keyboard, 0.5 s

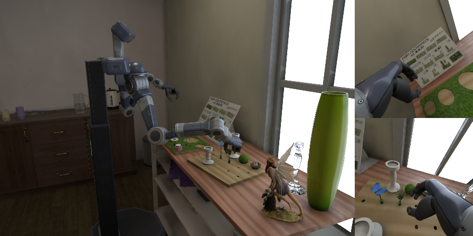R 280 525 1296, -4 91 42, 96 -8 26, 28, tips 15 26 125, 24 69 125, 7 68 125, -10 40 66, -22 39 60. L -32 348 1925, 31 95 0, -92 31 -23, 28, tips 15 -26 124, 23 -68 125, 6 -69 125, -10 -41 66, -21 -39 59. Base. Camera 638, 0 25 97, 100 2 0

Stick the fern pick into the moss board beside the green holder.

R> d7 f39 w14 j2 L> a66 r39 w25 i4 q1 l1
